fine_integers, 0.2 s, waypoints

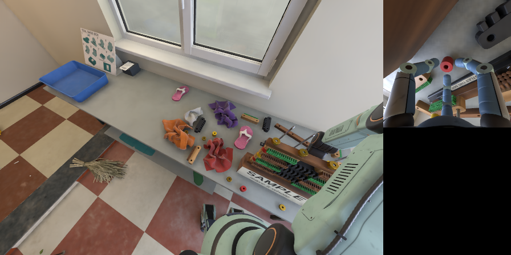R 326 -310 34, -15 -6 -99, 98 -10 -14, 37, tips 0 -26 146, 23 14 146, -23 13 146. Base. Camera 42 220 774, 54 8 -84, 14 -99 0
32642,-31031,3398,-22757,-20736,2399,3729,0,-2649,14625,2320,1357,14626,-2305,1323,14630,0,0,0

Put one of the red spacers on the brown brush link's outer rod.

32494,-31052,2473,-22773,-20746,2392,3160,0,-2309,14624,1948,1142,14528,-1926,1107,14532,-2,8,0
